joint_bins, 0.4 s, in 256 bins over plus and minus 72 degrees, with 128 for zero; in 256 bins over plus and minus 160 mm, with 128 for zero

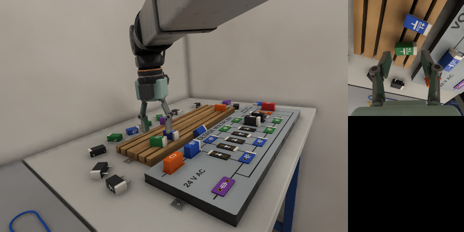R joints 31 85 119 119 0 -85 36, 645 -358 72, 0 0 -100, -92 -40 0, 56. Torso joints 702. Base. Camera 279 -12 256, 63 -72 -30, -77 -63 -9

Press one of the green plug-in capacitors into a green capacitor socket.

128 125 129 129 128 131 128 148 128 128 128 128
